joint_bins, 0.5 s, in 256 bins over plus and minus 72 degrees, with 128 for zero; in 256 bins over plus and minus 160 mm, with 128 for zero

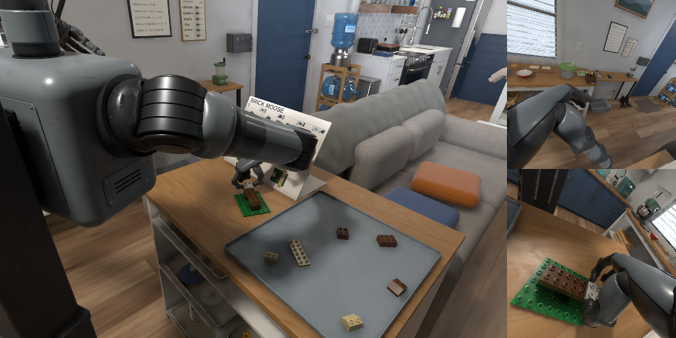R joints 54 39 -67 51 -69 77 68, 560 -132 46, 5 -3 -100, -52 85 -5, 18, tips 16 22 108, 26 68 109, 6 45 63, -13 42 57. L joints -28 78 64 134 -111 84 -73, 440 349 467, 66 -33 -67, -41 -91 5, 96, tips 17 13 122, 29 -106 123, 6 -107 125, -18 -107 121. Torso joints 754. Base. Camera -263 -501 617, 81 34 -48, 41 -91 4

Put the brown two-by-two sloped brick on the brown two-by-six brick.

128 137 130 141 128 128 134 73 129 124 127 128 133 127 128 127 136 128 126 135 128 128 128 128 128 128 128 255 128 128 128 128 128 128 128 128 128 128 128 128 128 128 128 128
